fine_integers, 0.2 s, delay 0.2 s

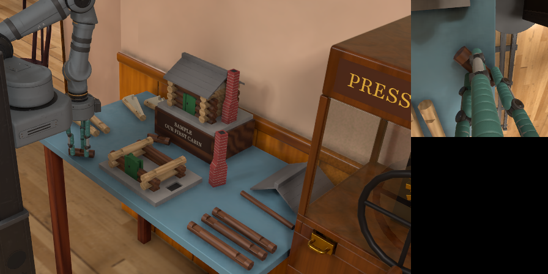R 282 101 29, -1 1 -100, -79 -61 0, 39. Base. Camera -585 -1221 997, 65 57 -50, 69 -73 7
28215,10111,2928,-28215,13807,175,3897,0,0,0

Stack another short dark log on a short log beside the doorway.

28450,9380,5360,-28958,12182,169,2900,3,10,-2
